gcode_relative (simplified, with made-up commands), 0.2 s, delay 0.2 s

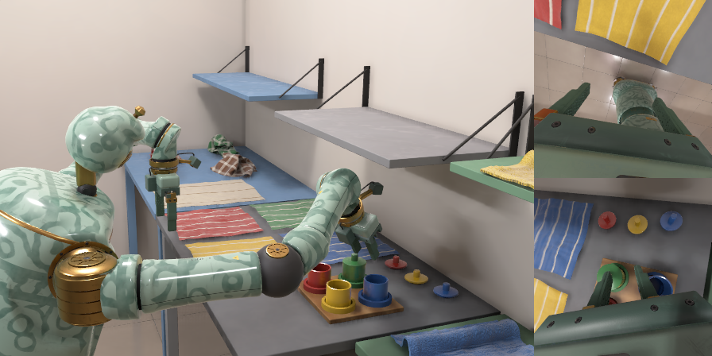R 788 -93 885, 51 23 -83, 38 -92 -3, 40. L 399 210 913, 0 0 -100, 0 -100 0, 110. Base. Camera 66 -1205 1408, 38 89 -26, 92 -39 1

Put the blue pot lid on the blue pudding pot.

T1 G91 G1 X10.7 Y-24.4 Z-3.1 A0.4 B-1.8 C-2.1 S39.6
